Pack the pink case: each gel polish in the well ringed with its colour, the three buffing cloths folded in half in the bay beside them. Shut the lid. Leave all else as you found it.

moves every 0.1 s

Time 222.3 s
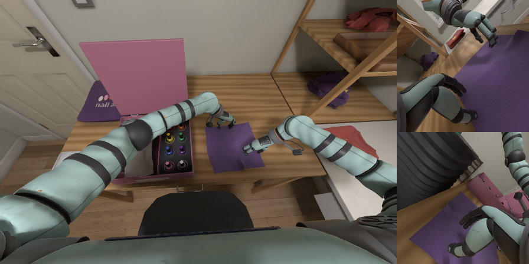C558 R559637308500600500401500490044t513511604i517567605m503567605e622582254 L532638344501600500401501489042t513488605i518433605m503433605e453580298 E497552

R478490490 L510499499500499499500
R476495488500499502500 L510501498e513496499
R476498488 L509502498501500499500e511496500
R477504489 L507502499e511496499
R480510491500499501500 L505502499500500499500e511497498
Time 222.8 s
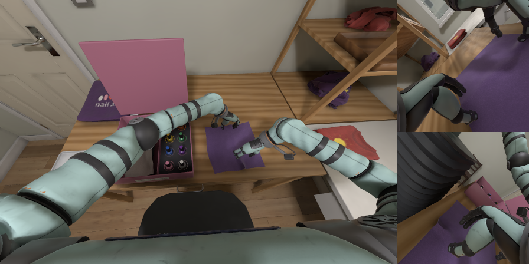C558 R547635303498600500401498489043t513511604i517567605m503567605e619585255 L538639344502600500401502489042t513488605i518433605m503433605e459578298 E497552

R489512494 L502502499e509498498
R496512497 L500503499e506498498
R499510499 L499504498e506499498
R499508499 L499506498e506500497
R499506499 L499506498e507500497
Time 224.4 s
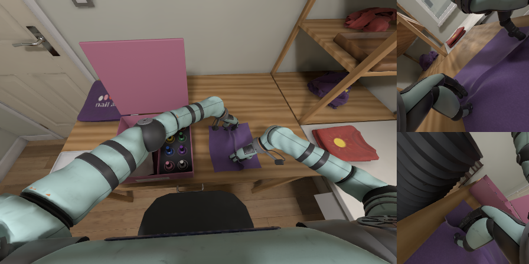C558 R544644302497600500401497488012t514532601i517553603m503559604e616591254 L539644344503600500401503488017t514472601i518445604m504440604e464578296 E497552

Rt499496502i500501501m500498501 Lt499503502i500499501m500502501
Rt499495502 Lt499504502
Rt499495502i500502501 Lt500504502i500498501m500500501
Rt499493502i500504501m500502501 Lt500507502i500496501m500499501
Rt499490502i500507501m500504501 Lt500509502i500495501m500497501
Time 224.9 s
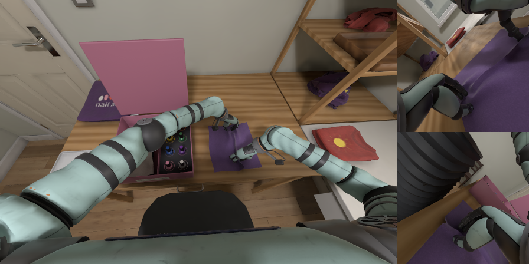C558 R544644302497600500401497488017t513527603i517555605m503557605e616591254 L539643344503600500401503488019t513474603i518443605m504441605e464578297 E497552

Rt500489502i500507501m500505501 Lt499510501i500495500
Rt500489501m500504500 Lt499510501m500497500
Rt500490501 Lt500510501i500498500m500497500
Rt500490501 Lt500509501
Lt500509501m500499500
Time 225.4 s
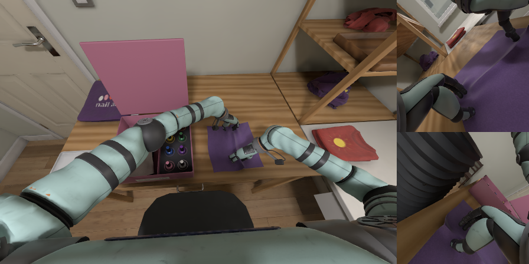C558 R544643302497600500401497488031t513518604i517562606m503562605e616591254 L539643344503600500401503488031t513481604i518438605m503437605e464578297 E497552

Rt500501500i500498500 Lt500500501i500501500m500501500
Rt501508499i500494499m500498500 Lt501490499i500506499m500504499
Rt501515497i500491498m500495499 Lt502482496i500511498m500506499
Rt501518495i500490497m500494498 Lt502478494i500513497m500507498
Rt502520494i500489497m501493498 Lt502481494i500512497m500507499
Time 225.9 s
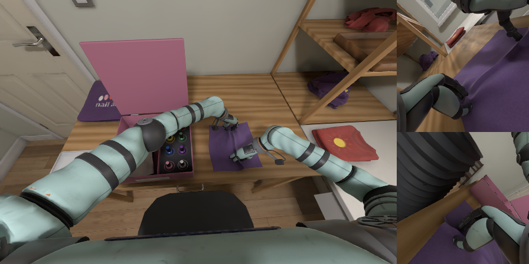C558 R544644302498600500401498488014t513529602i517553604m503558604e616591254 L539644344503600500401502488010t514468602i518448604m504443604e464578296 E497552

Rt501513496i500492498m501494499 Lt501491497i500507498
Rt500504499i500496499m500497500 Lt500499500i500502500
Rt500499501i500498500 Lt499502501i499501500
Rt500497502i500500501m500500501 Lt499504502i500500501m500500501
Rt499495502i500501501m500501501 Lt499505502i500499501
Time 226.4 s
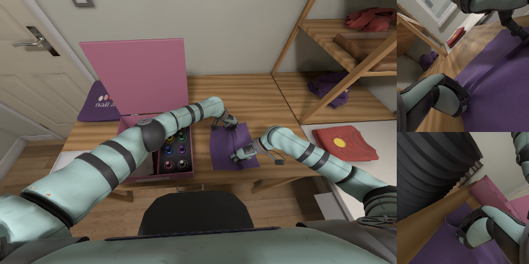C558 R544644302497600500401497488003t514536601i517549603m504553604e616591254 L539644344503600500401503488003t514465601i517450604m503447604e464578296 E497552

Rt499495502m500500501 Lt499505502i500498501
Rt499496502i500502501 Lt499504502
Rt500496502 Lt500504502i500497501
R499500500i500502501m500501501 Lm500500501
hold
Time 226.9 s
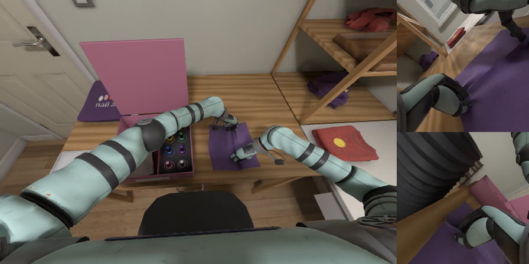C558 R544644302497600500401497488008t514532603i517551605m504554605e616591254 L539643344503600500401503488008t513468603i518448605m503446605e464578297 E497552

Rt499496501
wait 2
Lt500504501
Rt499495501i500502500 Lt500505501e501497501
Rt499496501 Lt500503501
Rt500503499i500497499m500498499 Lt500497499i500503499m500501499
Rt501511497i500492498m500496499 Lt501490497i500507498m500504499
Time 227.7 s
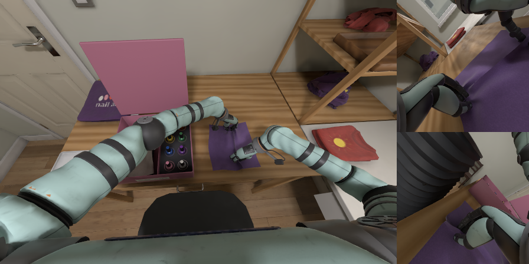C558 R544644302497600500401497488009t513531603i517552604m504553605e616591254 L539643344503600500401503488008t513469603i518448605m503447605e464577297 E497552

Rt502518493i500487496m500494498 Lt501486495i500510497m500505499
Rt502516493i500489496m500494498 Lt502484493i499510496m500506498
Rt502516493i499489496 Lt502484493i499511496m500505498
Rm500496498 Lm500505498
Rt502516492i499488495 Lt502484492
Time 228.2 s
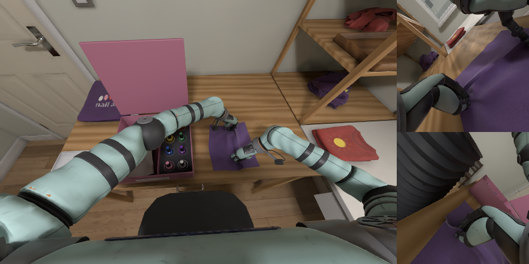C558 R544644302497600500401497488000t513536602i517548604m503549603e616591254 L539643344503600500401503488000t513463602i517452604m503450604e464577297 E497552

Rt502517492m500495498 Lt502484492i500512495m501506498
Lt502483492
Ri499487495
Li499513495
hold
R499499499 L499498498
R499497499500500499500 L499496498500500501500
R499494499t502518492 L499493499
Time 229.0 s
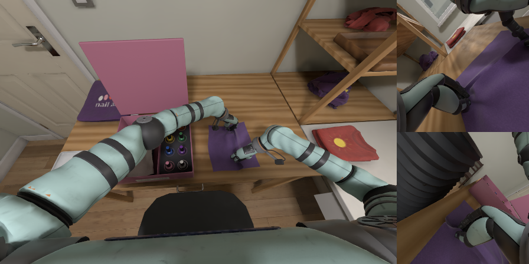C558 R544643301498600500401498488000t513536602i517548604m503548603e616591254 L539643344502600500401502489000t514463602i518452605m504451604e463576297 E497552

R499490499500500499500m501495499 L498490499500500501500m500506498e499490505
R499487499500500498500 L498487498500500501500e498487507
R499485499t502518491i500486494 L499485498500500501500e497487506
R499485499m500495498 L499485498500500501500t502482491
R499486499 L499485498
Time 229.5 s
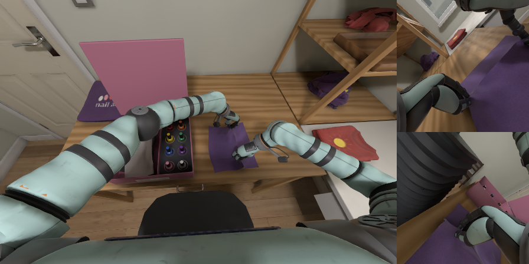C558 R544636301500600500401500488000t514536603i519548604m504547604e618587256 L539636344500600500401500488000t514463603i518452605m504452604e461570301 E497552

R499489499i498486494 L499488499
R499494499
Rm500495498 L499497498i498514494
hold
hold
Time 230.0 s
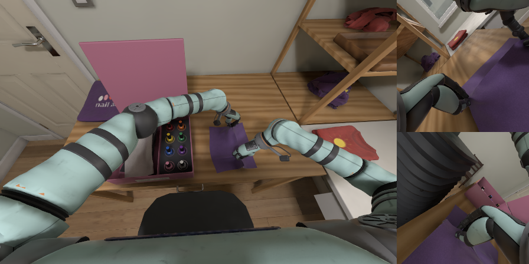C558 R544635301500600500401500488000t513536603i517548604m503547604e619585257 L539634344500600500401500488000t513463602i515452604m504452604e460569302 E497552

Rt502519491
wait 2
R499492499i500485494 L499492499
R499485499 L499485499
R499478499e504491504 L499478499
R499472499m501494498e505488506 L499471499
